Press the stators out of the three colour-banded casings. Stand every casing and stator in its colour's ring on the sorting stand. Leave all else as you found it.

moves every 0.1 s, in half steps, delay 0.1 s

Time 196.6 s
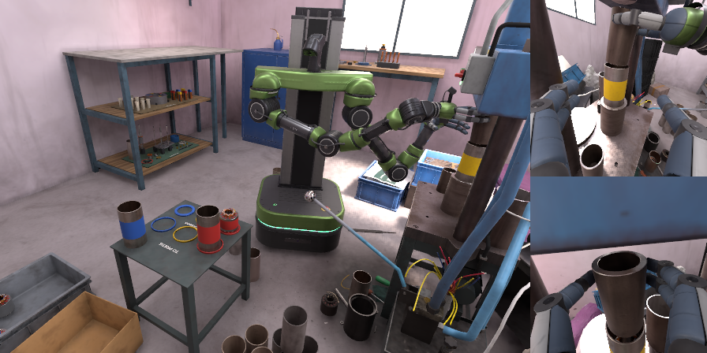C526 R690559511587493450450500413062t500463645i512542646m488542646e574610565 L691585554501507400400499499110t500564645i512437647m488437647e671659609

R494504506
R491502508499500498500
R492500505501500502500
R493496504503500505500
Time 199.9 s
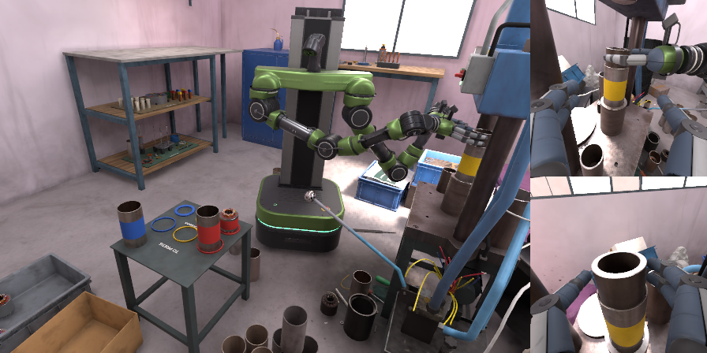C526 R692578510586510451450500413076t500453646i512546647m488546647e573614566 L691585554501507400400500499110t500564645i512437647m488437647e671659609

hold
hold
hold
R501500502
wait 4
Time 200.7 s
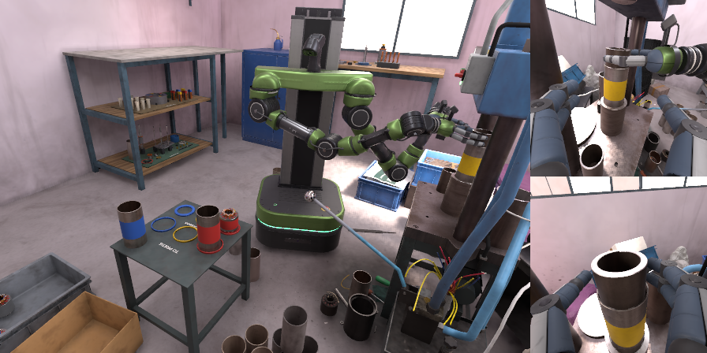C526 R692579510586510451450500413076t500453646i512546647m488546647e573614566 L691585554501507400400500499110t500564645i512437647m488437647e671659609

R490496506t500494500i500506500m500506500
R477494512
R457490522
R438486529t500501500i500499500m500499500
R410496530495500508500t500510500i500492500m500492500
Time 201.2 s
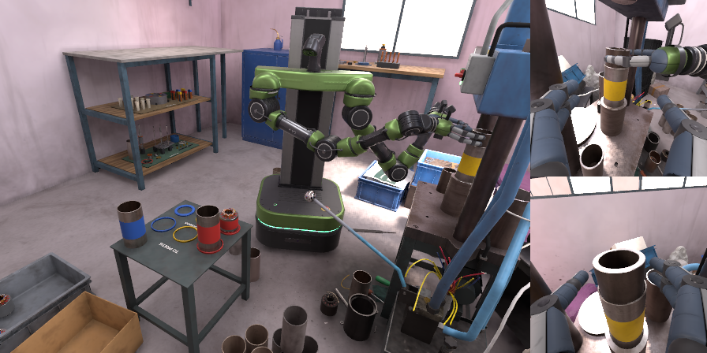C526 R690578512586510451450500413086t500447646i512551647m488551647e572617566 L691585554501507400400500499110t500564645i512437647m488437647e671659609

R388514518491502515500t500503500i500497500m500497500
R377546492482504528500t500510500i500491500m500492500 L498498501
R377576469474506538500t500498500i500501500m500502500 L494500499503502501500t500504500i500495500m500495500
R379598450467506545500i500502500 L474506493510506508500t500506500i500494500m500494500
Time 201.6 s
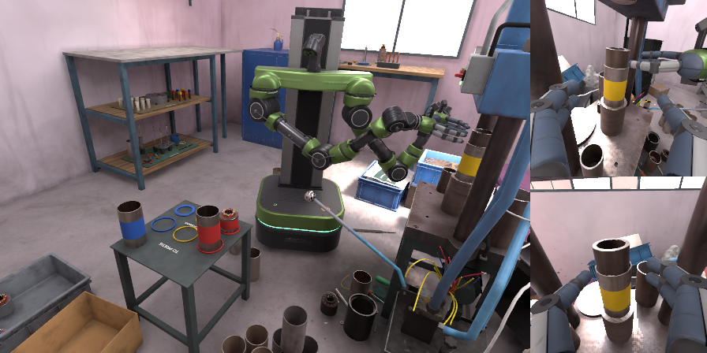C526 R674580515585514449450493414076t500453646i512546647m488546647e567629567 L691585554501507400400500499110t500564645i512437647m488437647e671659609

R382606444461508548500 L449514482518514517500
R380608440458510550500 L419532465530520533500
R380608440456510554500 L397550449540524546500
R381606442452512556500 L386564430546522554500
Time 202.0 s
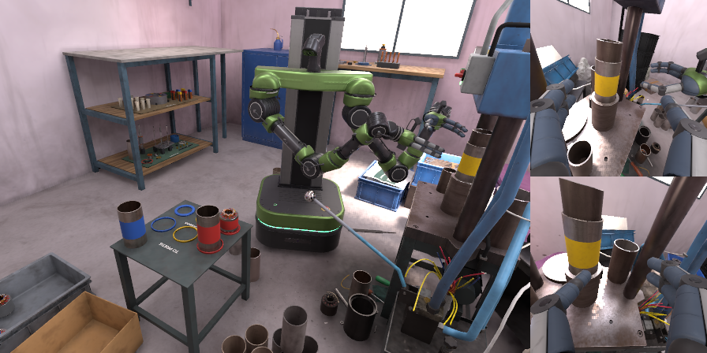C526 R655596506578523442452464420079t500452646i512548647m488548647e558639565 L685588551494515401400492505122t500570645i512431647m488431647e671659606

R380606443452514559500 L383572418543520558500
R380604443451514561500 L385572407540514557500
R378604444452516563500 L389570397535510556500
R378602444455516564500 L393568393533506553500
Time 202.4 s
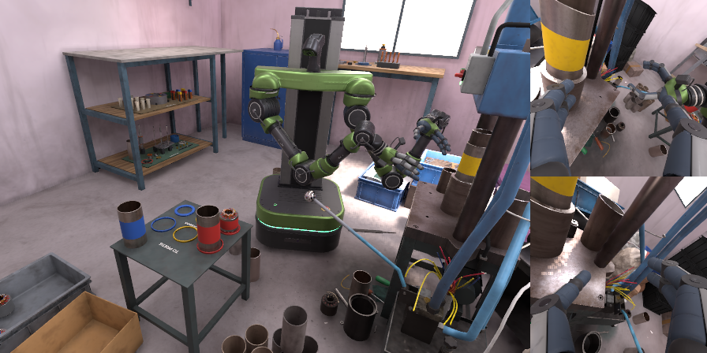C526 R636614497565529430463432437079t500452646i512548647m488548647e550648567 L666599539476534409409460509122t500570645i512431647m488431647e662665596

R379602446457516567500 L395568389531502549500
R376600445460516568500 L397570388529496543500
R374600446464518570500 L398572387529490539500
R373600447467518572500 L401578390528486534500
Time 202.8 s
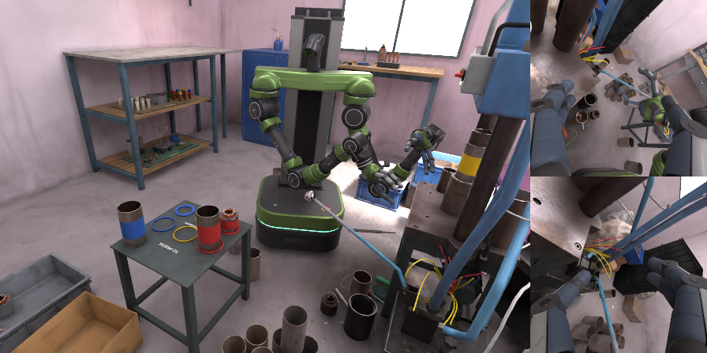C526 R618628489551531420484412456079t500452646i512548647m488548647e544657571 L651609524464541416422438503122t500570645i512431647m488431647e645673588

R374598449470518573500 L403586393530482529500
R374598446476516571500 L407596400531476523500
R384600438480514567500 L411608410531472516500
R415600414486510549500 L416620423531468509500
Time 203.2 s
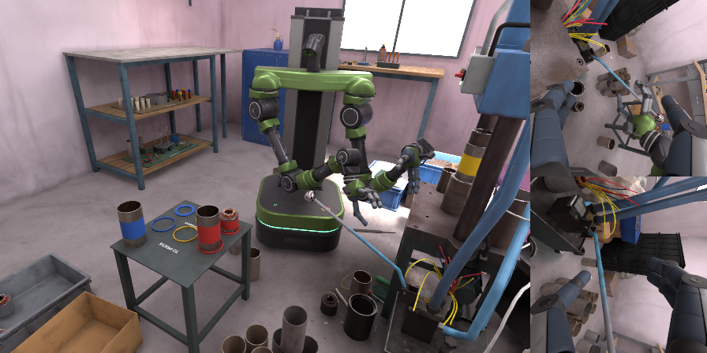C526 R595647479528532409521406473079t500452646i512548647m488548647e537664576 L633624504462549422437425483122t500570645i512431647m488431647e628678588

R452596393492506529500 L422632436533466503500
R483580393 L433642453532464494500
R493566410 L443652472532462487500
R489562448 L456658494531460478500
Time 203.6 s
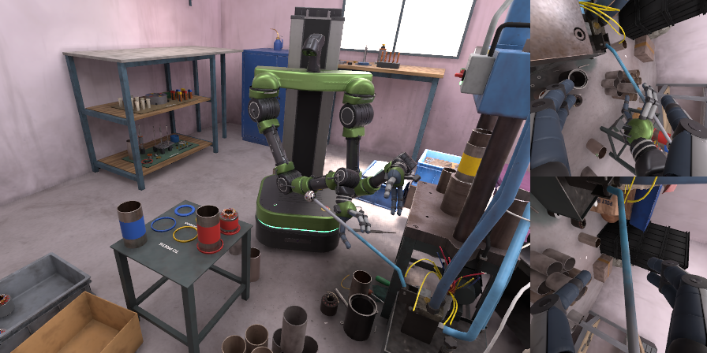C526 R584661466517532407540411477079t500452646i512548647m488548647e533664574 L621642494471560425444426462122t500570645i512431647m488431647e615682597

R478564483500500500500 L472660515530460469500
R469570507 L488658538528462461500
R466574517 L503652557526464455500
R468574517m500498500 L519644575523466450500
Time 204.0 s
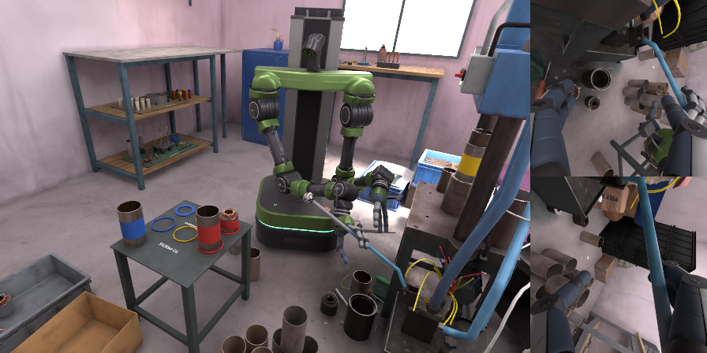C526 R581672458516532407541412477080t500452646i512548647m488550646e531665573 L615670494498576435447444436122t500570645i512431647m488431647e607682613

R474568514m500496501 L531632591521470447500
R480554510i500498500m500494501 L542618606518476442500
Rm500492502 L552604616517482440500
Ri500493501m500491502 L556592628516486438500
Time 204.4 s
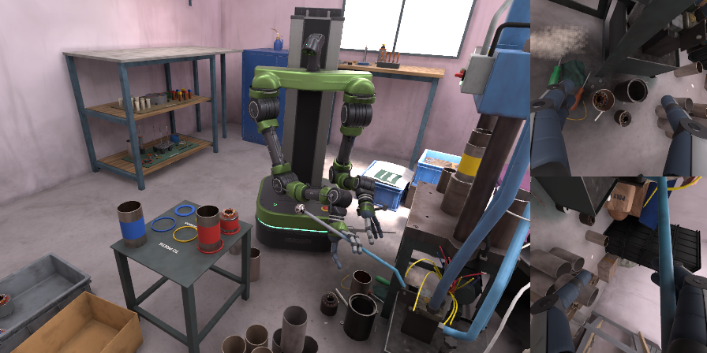C526 R578679460516532407541412477084t500452646i512553646m488553645e528668577 L619691505527579445447464423122t500570645i512431647m488431647e607679633

Ri500491501m500490502 L557578629514490439500
Ri500489502m500489502 L552560616513496449500
Ri500488502m500488502 L540542595512498459500
Ri500488502m500488502 L527524561
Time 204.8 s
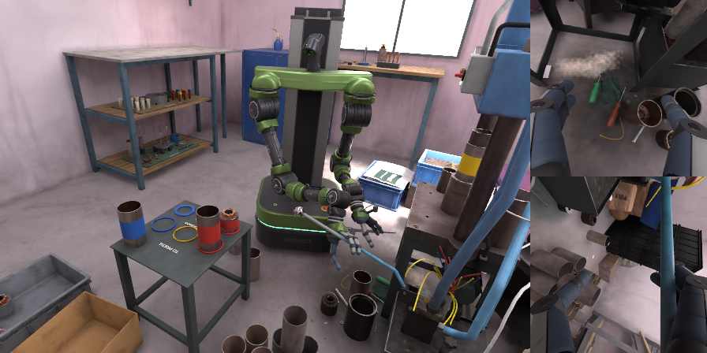C526 R577681461515532407541412476084t500452646i512554646m488552646e528668577 L630706527558568455446491417122t500570645i512431647m488431647e611671653

Ri500487501
Ri500486501m500489501 L505504511501500494500
hold
Ri500486501 L500500500
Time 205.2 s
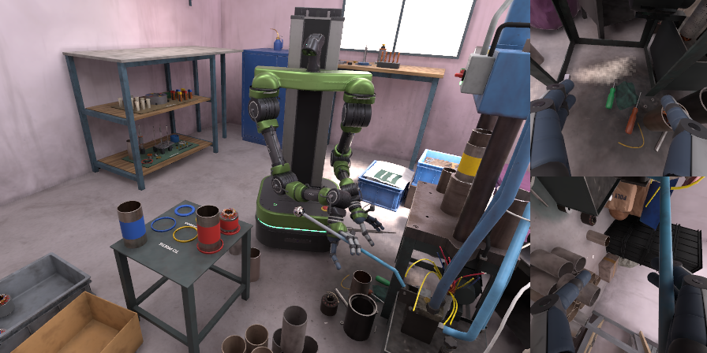C526 R577681461515532407541412476081t500452646i512552646m488548647e528668577 L633709535565563457445499416122t500570645i512431647m488431647e612667659

Ri500486501
Ri500485501
hold
Ri500484500m500493501
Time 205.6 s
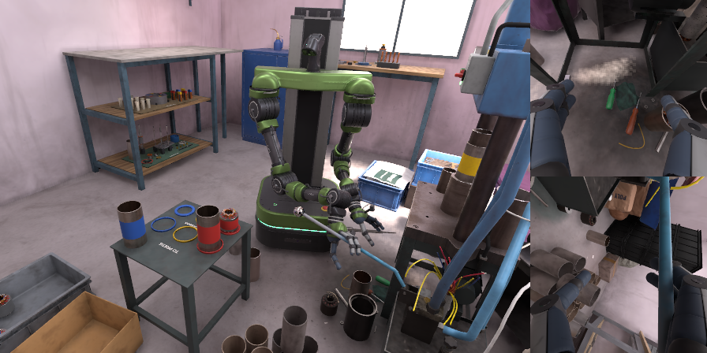C526 R577681461515532407541412476080t500452646i512551646m488547646e528668577 L633709535565562457445500416122t500570645i512431647m488431647e612667659

hold
Rm500494501
Ri500485501
Ri500485501
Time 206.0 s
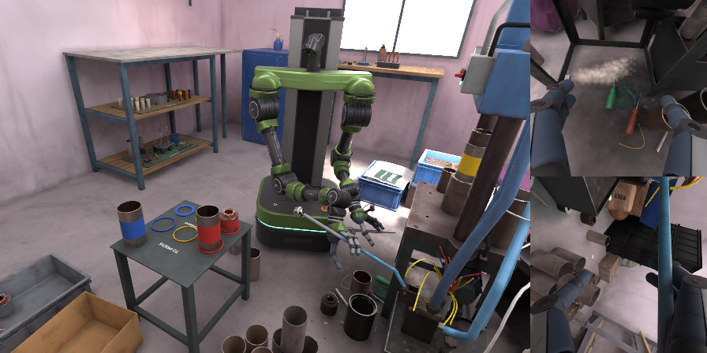C526 R577681461515532407540412476079t500452646i512549646m488546647e528668577 L633709535565563457445500416122t500570645i512431647m488431647e612667659

Rm500495502
Ri500484501
hold
Rm500494501 L500500500
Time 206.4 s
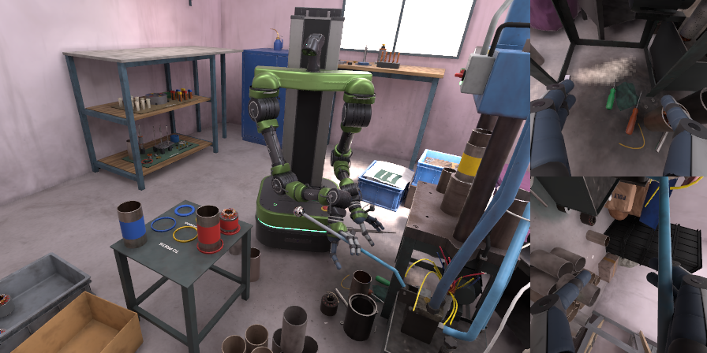C526 R577681461515532406540412477080t500452646i512549646m488548647e528668577 L633709535565563457445500416122t500570645i512431647m488431647e612667659

hold
Ri500484501m500494500
hold
hold
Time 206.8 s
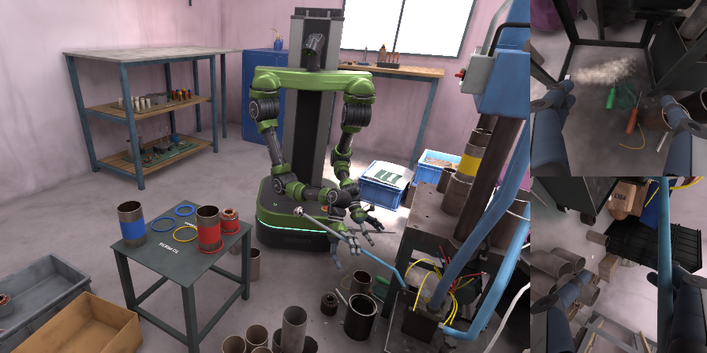C526 R577680461515532406540412477079t500452646i512549646m488548647e528668577 L633709535565562457445500416122t500570645i512431647m488431647e612667659

Ri500483501
hold
Rm500496501
hold
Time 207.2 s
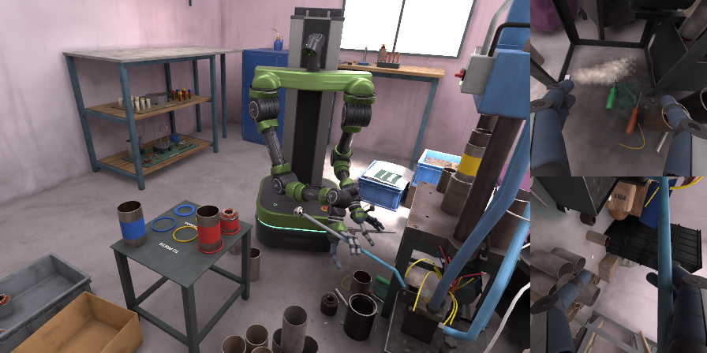C526 R577681461516532406540412477079t500452646i512549646m488547647e528668577 L633709535565563457445500416122t500570645i512431647m488431647e612667659

hold
Ri500482501
Rm500496500
hold
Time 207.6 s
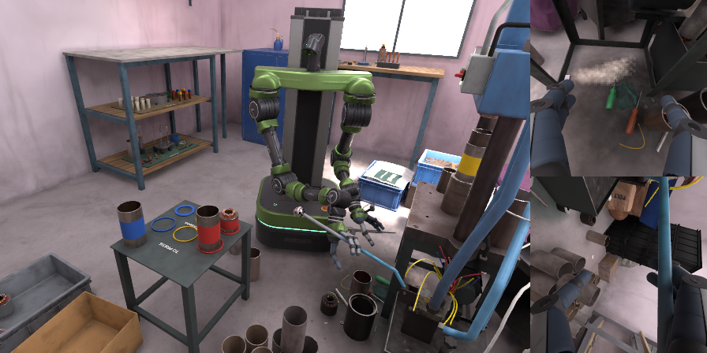C526 R577680461516532406540411477080t500452646i512549646m488547647e528668577 L633709535565563457445500416122t500570645i512431647m488431647e612667659

hold
hold
Rm500497501
Ri500481501
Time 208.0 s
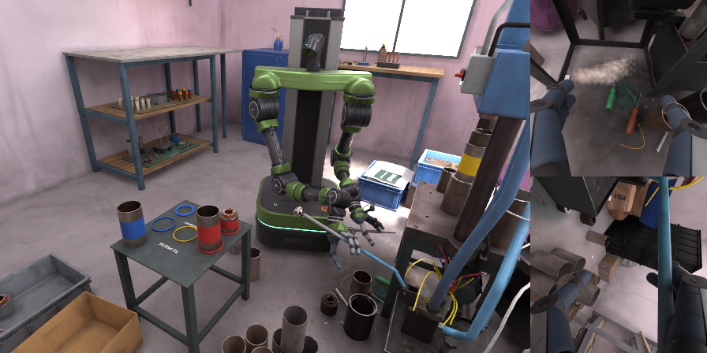C526 R577681461516532406540411477079t500452646i512549646m488547646e527668577 L633709535565563457445500416122t500570645i512431647m488431647e612667659

Ri500481501
Ri500481500
Ri500480500
hold
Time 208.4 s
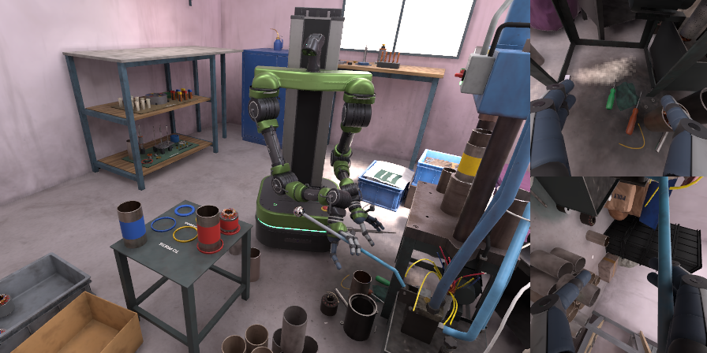C526 R577681461516532406540411477080t500452646i512549647m488548647e527668577 L633709535565563457445500416122t500570645i512431647m488431647e612667659

hold
hold
hold
Rm500496500
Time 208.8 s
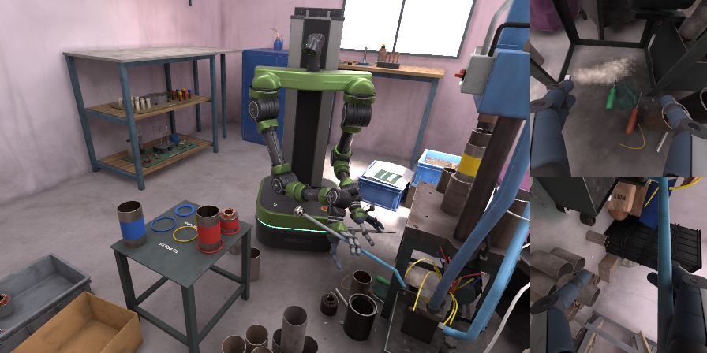C526 R577680461516532406540411477080t500452646i512549646m488548647e527668577 L633709535565563457445500416122t500570645i512431647m488431647e612667659

Ri500480500
hold
hold
hold
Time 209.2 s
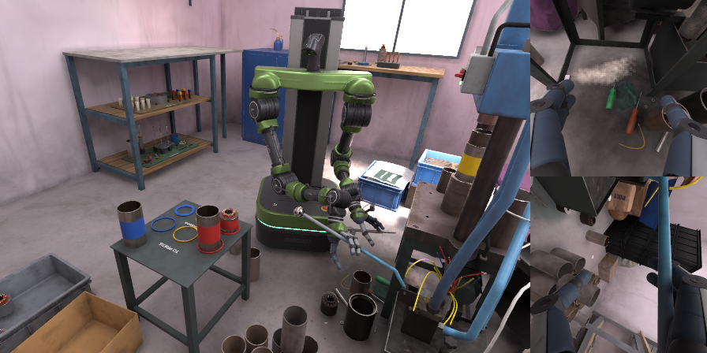C526 R577680461516532406540411477079t500452646i512548646m488547646e527668577 L633709535565563457445500416122t500570645i512431647m488431647e612667659

Rm500498501
hold
hold
hold
